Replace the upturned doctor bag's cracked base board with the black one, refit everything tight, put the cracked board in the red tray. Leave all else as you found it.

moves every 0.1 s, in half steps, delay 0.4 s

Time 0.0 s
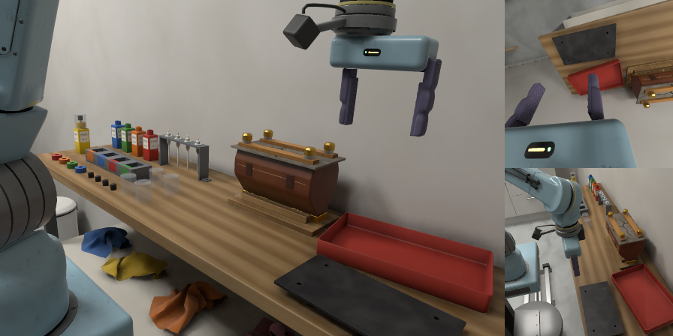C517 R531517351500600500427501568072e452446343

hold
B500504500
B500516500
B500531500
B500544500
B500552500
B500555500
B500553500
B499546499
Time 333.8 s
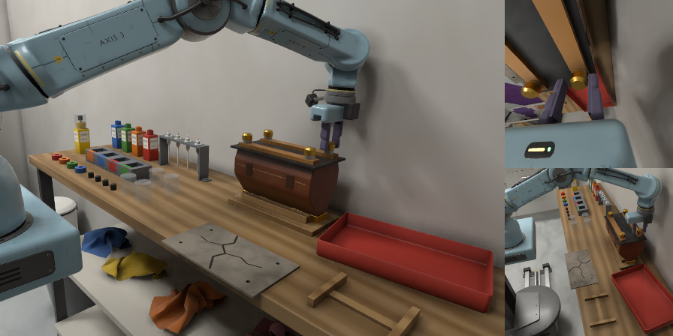C517 R551545444500600500565500576033e476479414

R486500496501390498500
R489500491501390498500
R490498489501390498500
R492500488500392500500
R495500487500394500500
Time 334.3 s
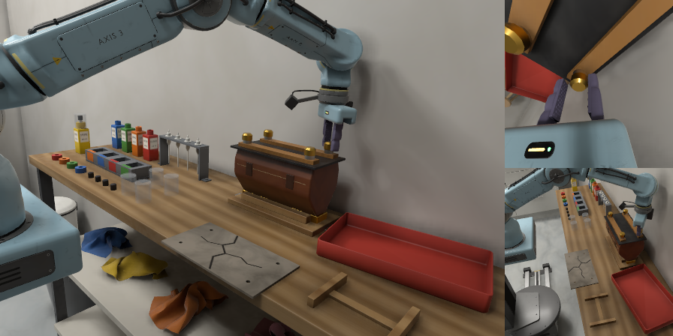C517 R547545445500600500467500594033e476476408

R497500486501392498500
R500498485501394498500
R504498486501396498500
R507502490500400500500
R508502491500402500500
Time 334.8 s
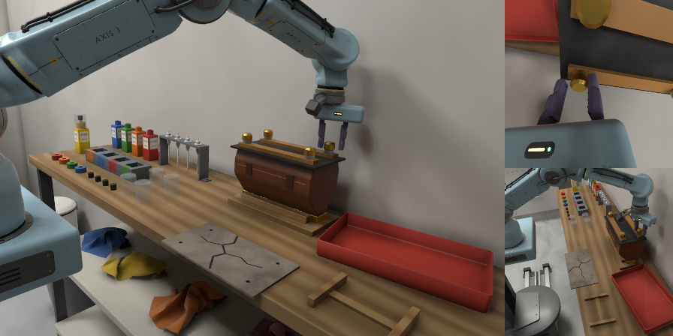C517 R545545442500600500405500531033e477473401

R508500491500402500500
R510500493500398500500e523526467
R513500499500396500500e534544456
R513500499502420501500e528540466
R506500501502460501500e513520486
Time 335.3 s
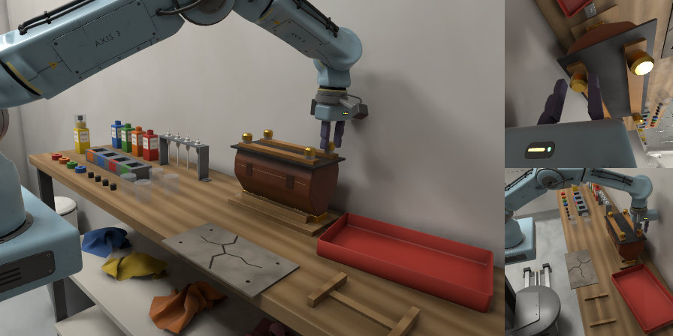C517 R546545439500600500421500438033e479473395

hold
R500500500
hold
R500500500500504500466
R499500502500506500500
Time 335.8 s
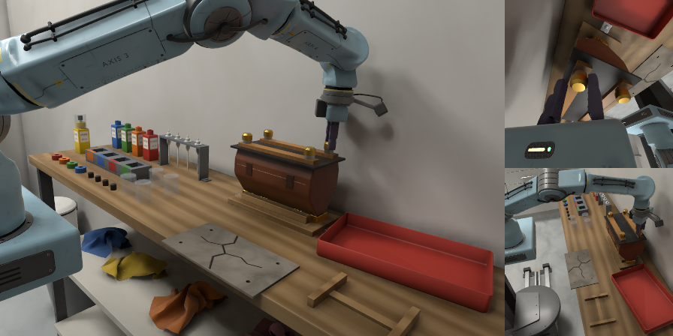C517 R548545438500600500493500400033e485481388

R497500503500528500500e492490509
R492500503500564500500e480472526
R490500502498590499500e475466533
R492500503497598501500e480476526
R491500505499598502500
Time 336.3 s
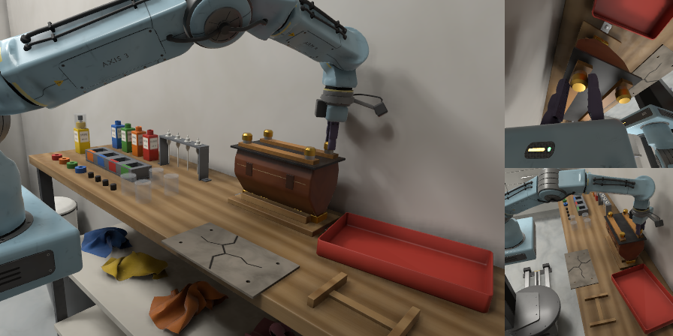C517 R548545438500600500492500400025e485481388

R493500506500600500500
R494500508500602500500
R498500510499600502500
R500500511499604502500
R502500510497606501500
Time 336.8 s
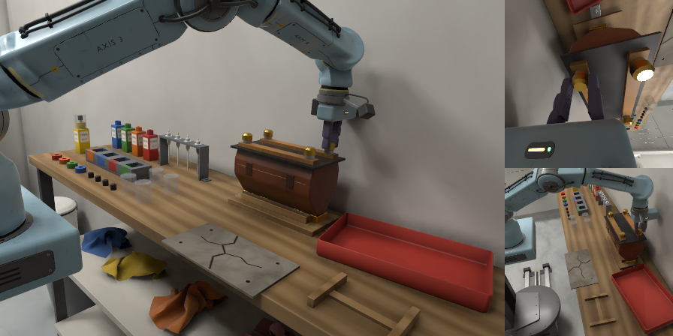C517 R546545439500600500425500434023e481475394

R504502511497606501500
R507502510500606500500
R509502508500610500500
R512502507499610502500
R514502504499610502500
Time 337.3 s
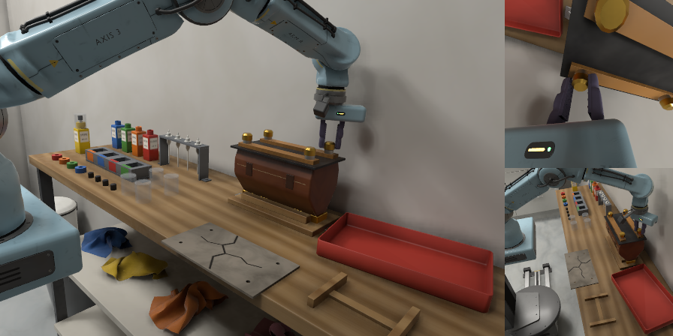C517 R545545442500600500403500526023e478473400

R514502502500612500500e504514517
R516502498500612500500
R517502496499612502500
R516502494499610502500
R515502491498610499500
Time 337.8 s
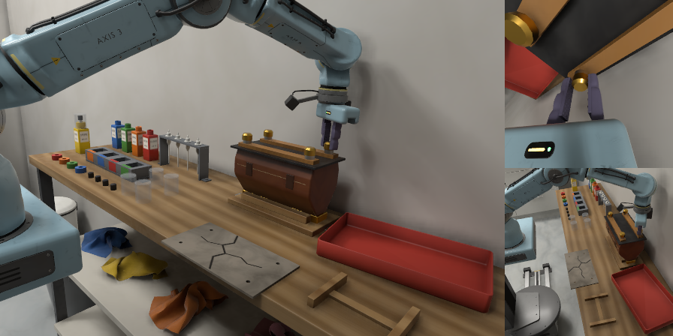C517 R547545444500600500472500596023e476475408

R510502491498582499500
R507502494498536499500
hold
hold
R505502498500496500510
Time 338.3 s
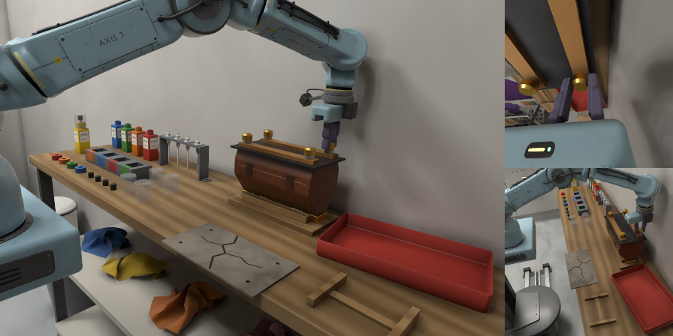C517 R550545444500600500569500572023e476478412

R504502500500484500509
R500502504500446500500
R493500510501408498500
R490498509501392498500
R487500505500390500500
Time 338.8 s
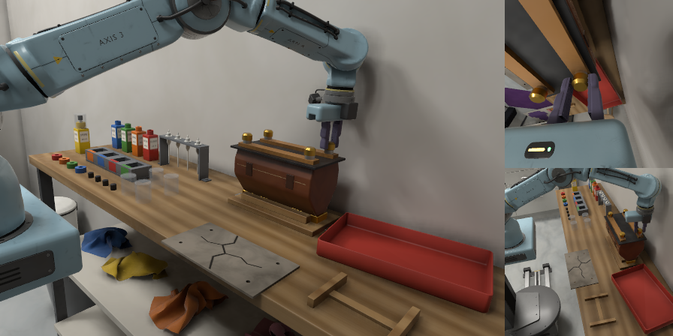C517 R551545443500600500580500560024e476479413

R484500502500388500500
R484500497501388498500
R485498494501388498500e502482470
R488498493501390498500e505486469
R491500492501392498500e504488471
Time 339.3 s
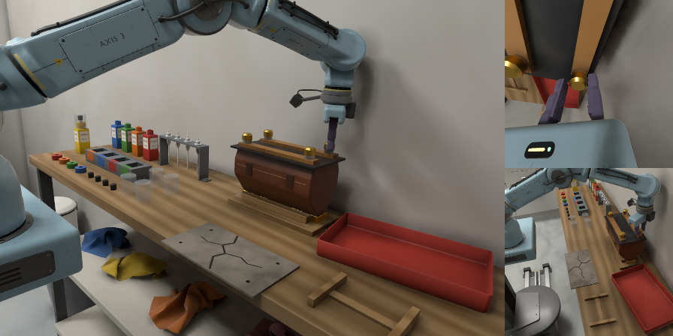C517 R549545445500600500513500599032e477478410

R491500490500392500500
R495500487500392500500
R497500486501394498500
R499500487501394498500
R503500488500396500500
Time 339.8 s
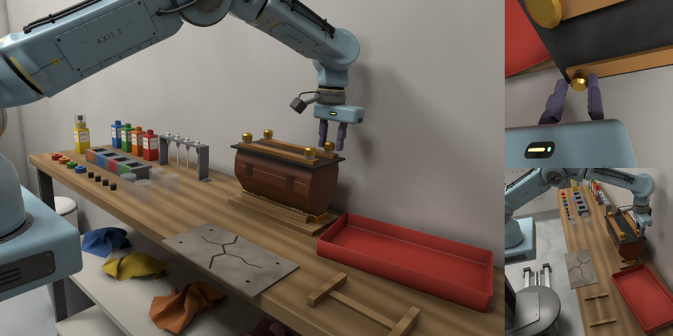C517 R545545444500600500421500561032e477474403

R506500487500398500500
R507500488500400500500
R509500489500402500500
R511502496502402501500e519524471
R512500499502398501500e528538460
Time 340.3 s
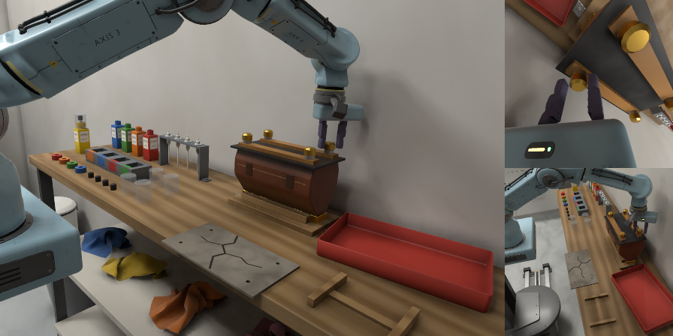C517 R545545440500600500403500475032e479473396

R512500499501412498500e529540465
R509500500501450498500e515524480
Re504508495
hold
hold
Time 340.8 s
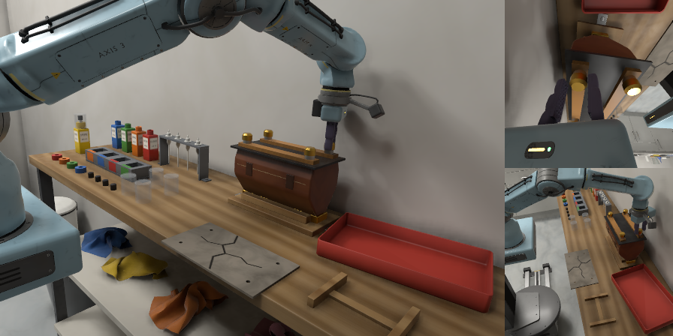C517 R547545438500600500473500404032e484479389

hold
R499500502500504500467
R497500503500514500500
R494500504499550502500e487480520
R490500502499586502500e473462541
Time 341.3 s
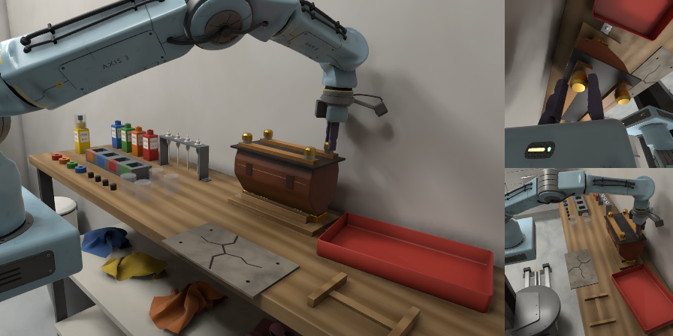C517 R548545438500600500494500400032e485482387

R490500502500602500500e471460542
R491500505500604500500
R493500506497604501500
R495500507497600501500
R496500509499602502500
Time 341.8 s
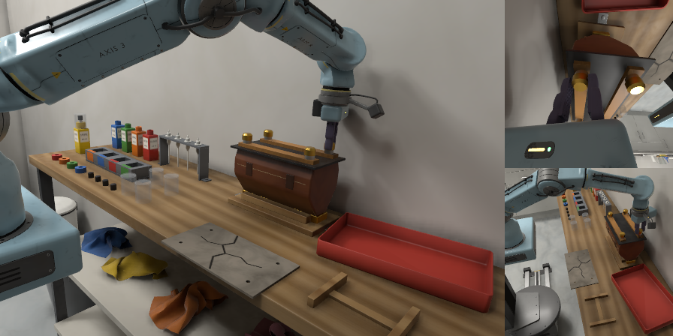C517 R547545439500600500460500409024e483477391

R500500511499604502500
R502500510499604502500
R504500511499608502500
R507502510499608502500
R509502508499608502500
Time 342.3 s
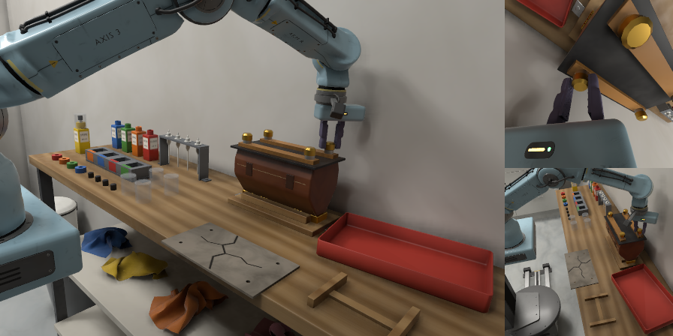C517 R545545441500600500402500482023e478473398

R510502507499610502500
R514502504499612502500
R514502502499610502500e502516516
R515502500498612499500e503516514
R515502496498612499500e501514518
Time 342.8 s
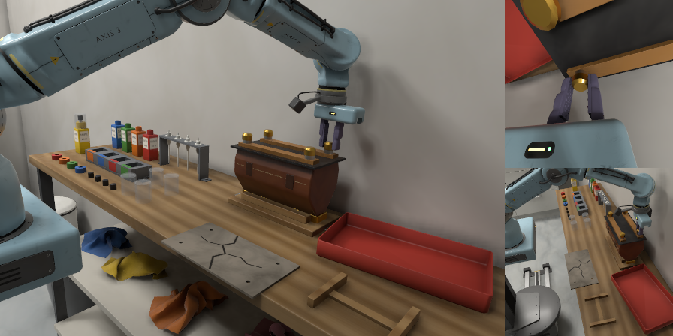C517 R546545444500600500440500580023e476474406

R514502493499610502500
R515502491499612502500
R510502491497590501500
R507502494498544499500
hold
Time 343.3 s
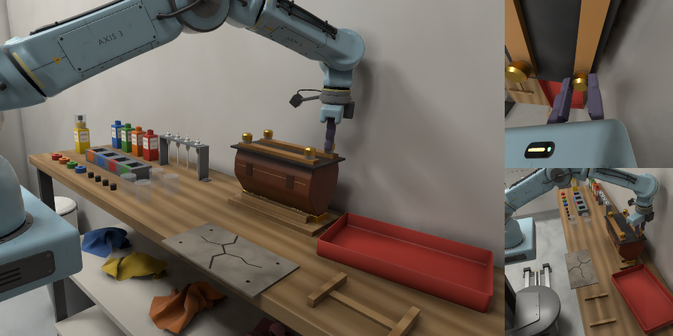C517 R549545444500600500540500592023e476477411

hold
R505502498500496500510
R504502500500484500500
R500502504500446500500
R492500509501408498500
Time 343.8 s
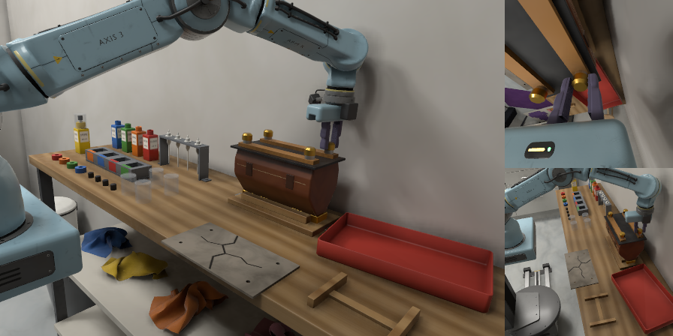C517 R550545444500600500580500560023e476479414

R490498509501392498500
R487498505501390498500
R484500502500390500500
R486500498500390500500
R486500496501390498500
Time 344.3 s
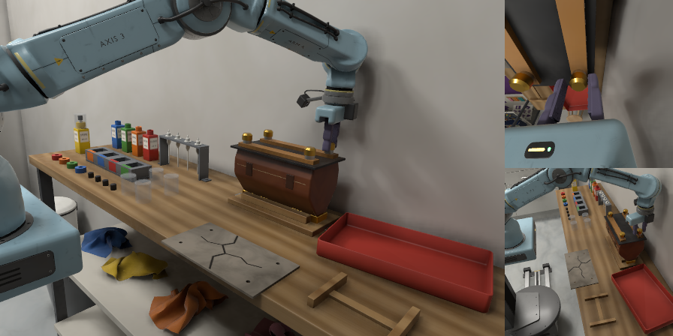C517 R550545444500600500543500590033e476479412

R488500493501388498500
R489500491501388498500
R492500488500392500500
R495498487500394500500e508494466
R497498486501392498500
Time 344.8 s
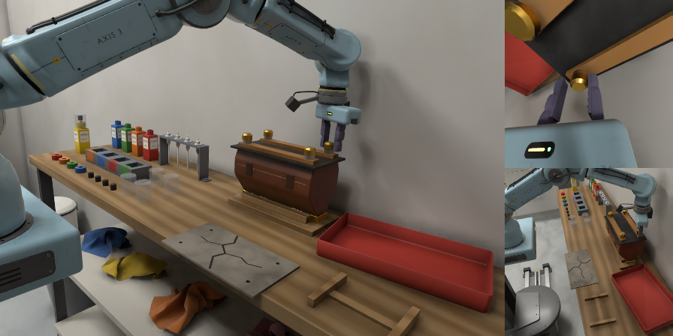C517 R546545444500600500444500583033e476475408

R500500485501396498500
R501500487500396500500
R505500489500398500500
R509502489500400500500
R509500489500402500500
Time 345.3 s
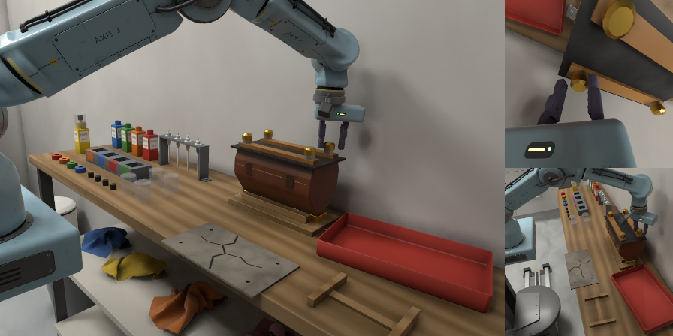C517 R545545441500600500400500494033e478472399

R510500493502400501500e519522471
R512500499502396501500e530538461
R513500499501412498500e529540465
R508500501501452498500e515524480
Re504508495
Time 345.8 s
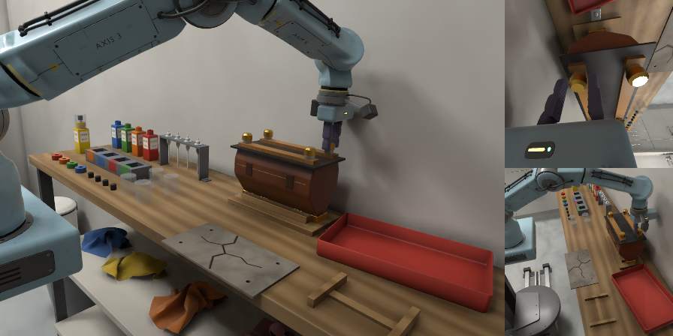C517 R546545438500600499447500415033e480474394

hold
hold
R500500500500504500466
R499500502500514500500
R494502504500546500500e489480521
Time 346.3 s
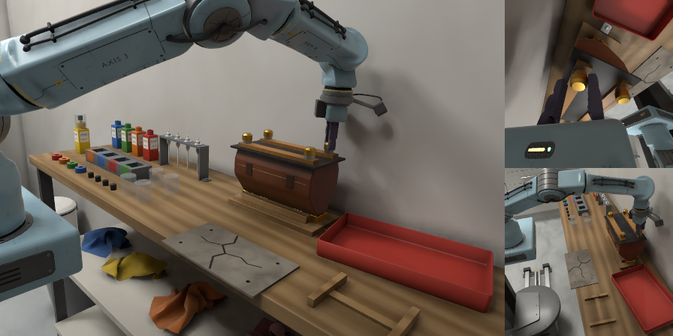C517 R548545438500600500494500400033e485481387

R491502500499580502500e476466535
R490502502499596502500e477470533
R491502505499598502500e484482521
R493502506497598501500e488490517
R495502507497600501500
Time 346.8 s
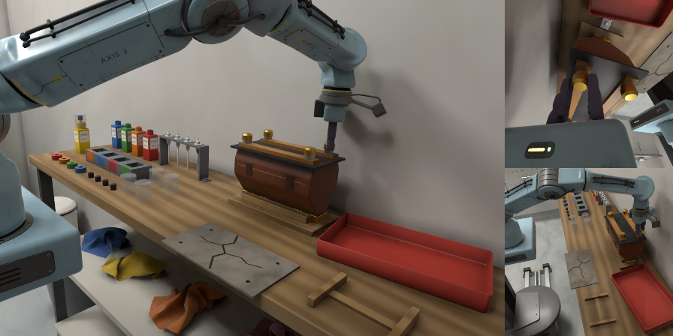C517 R548545439500600500479500402024e484479389

R496502509499602502500
R498502510499604502500
R500502511497608501500
R504502511497608501500
R507502510500606500500
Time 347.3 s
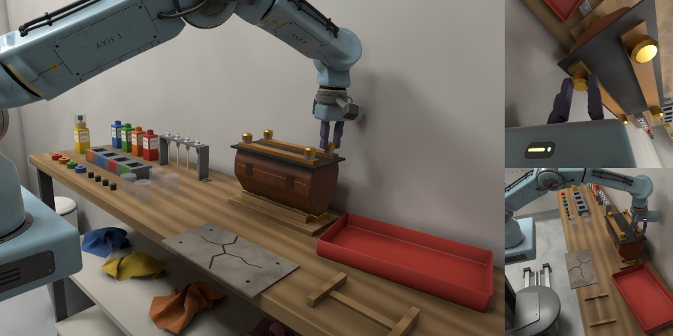C517 R546545440500600500406500466023e480474396

R509502508500606500500
R512502507499610502500
R513502506499612502500
R514502504500612500500e501512518
R515502500500612500500e503514514
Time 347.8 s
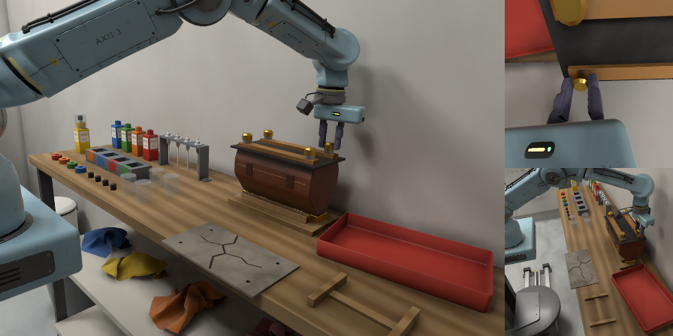C517 R546545443500600500421500561023e477474402

R516502498500612500500
R516502494500610500500
R515502491499610502500
R513502490499602502500
R508502492498560499500
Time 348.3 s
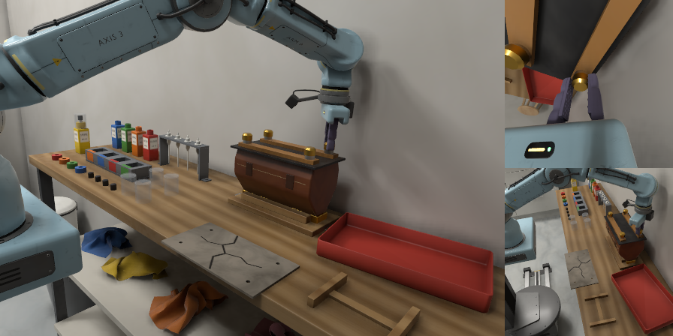C517 R548545445500600500514500599023e477476408

hold
R504502495
hold
R503502497500498500510
R505502498500494500509
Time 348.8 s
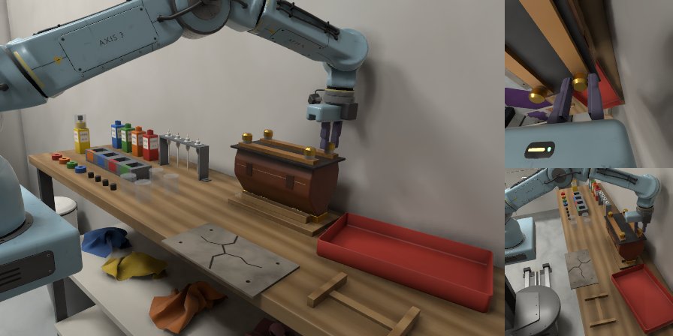C517 R550545444500600500580500560023e476479413

R502502501500482500500
R497498507500444500500
R493498510500406500500
R490500509501390498500
R485500504501390498500
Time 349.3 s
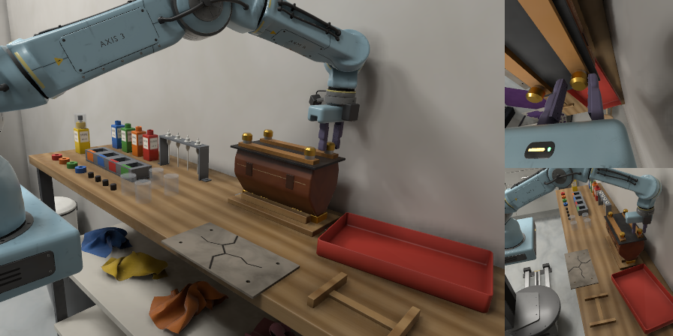C517 R551546443500600500579500562032e477479412

R485498500501388498500
R486500498501388498500
R487500494500390500500e504486471
R488500493500388500500e505488469
R491500490501392498500e504490471
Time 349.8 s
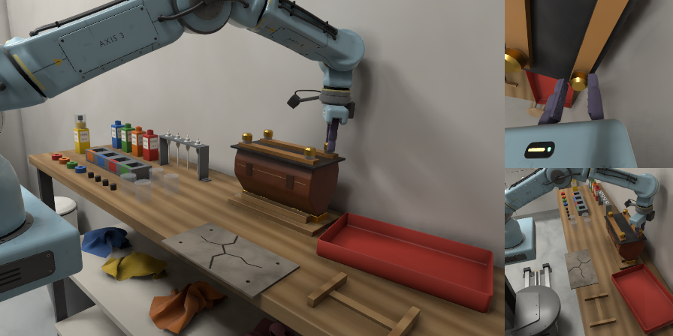C517 R549545445500600500511500599032e477477410

R491500490501394498500e503492473
R492500488500394500500e505494474
R497500486500396500500
R500500485501396498500
R504500486501396498500
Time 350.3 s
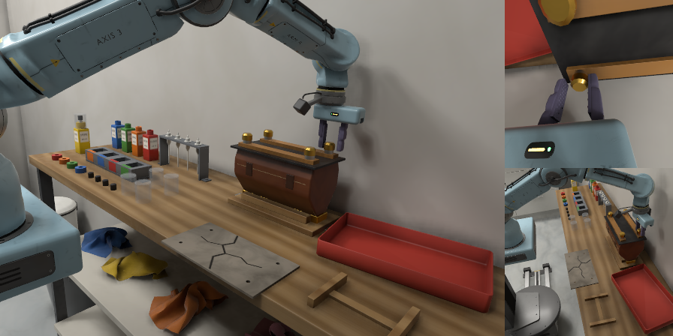C517 R545545443500600500414500550032e477474403

R506500487500398500500
R508500491500402500500
R508500491500402500500e514514478
R510500493500400500500e523528467
R514500497502398501500e530544461
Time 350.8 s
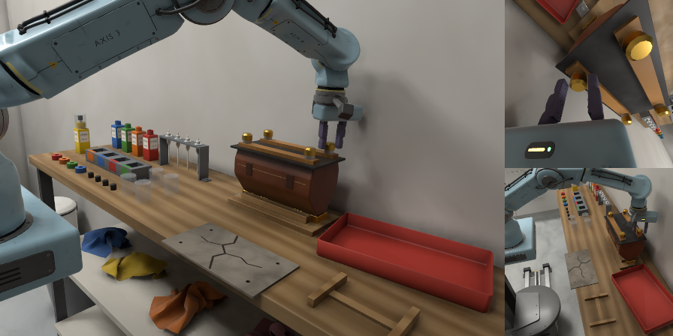C517 R545545440500600500407500464032e479473396

R513500501502416501500e527544468
R506500501500456500500e514524484
hold
R500500500500498500500
hold
